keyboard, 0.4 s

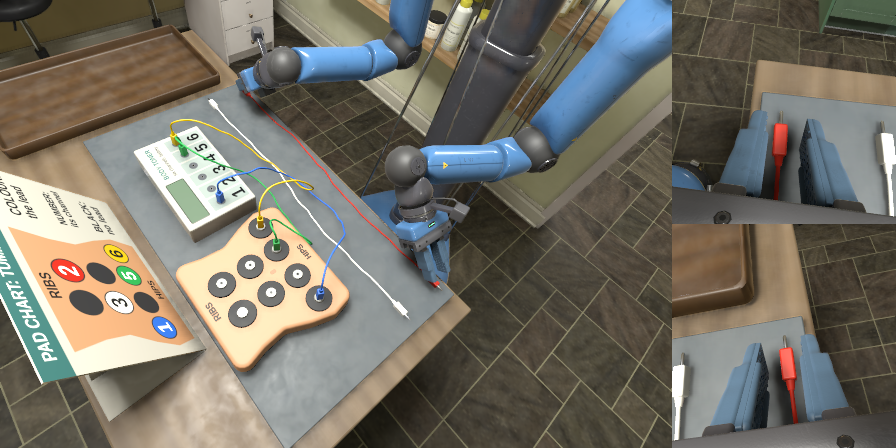R -160 636 832, -48 66 57, 76 0 64, 28. L 283 634 309, 43 69 -59, -81 0 -59, 28. Base. Camera 686, 11 84 53, 99 -12 0

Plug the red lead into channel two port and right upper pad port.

R> f19 w1 L> a1 f20 s1
